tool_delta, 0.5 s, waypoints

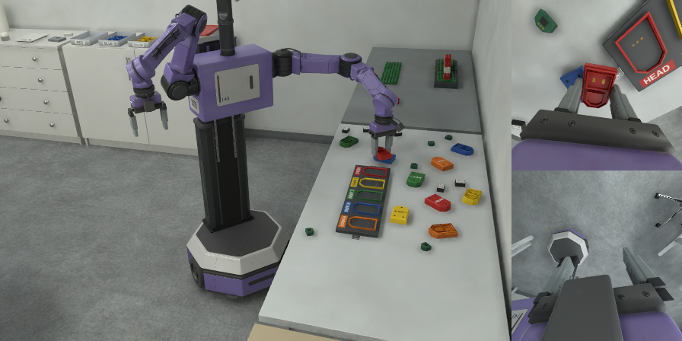R -396 709 1618, 0 100 0, -89 0 -45, 94. L 449 938 1823, 0 100 0, -94 0 -34, 51. Base. Camera 1778, -2 48 88, 100 5 0

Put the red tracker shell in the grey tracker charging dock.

R500500500500500500500 L570570503500501401490 B500500500
